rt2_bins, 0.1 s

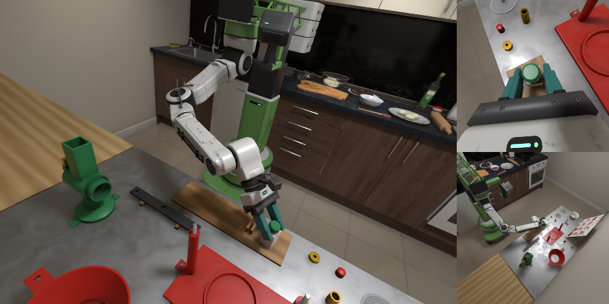R 830 467 63, 18 68 -71, 97 -25 0, 42. Base. Camera 1241 504 547, -74 -38 -56, -53 83 14

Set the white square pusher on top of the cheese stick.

0 128 128 128 128 128 128 236 128 128 128
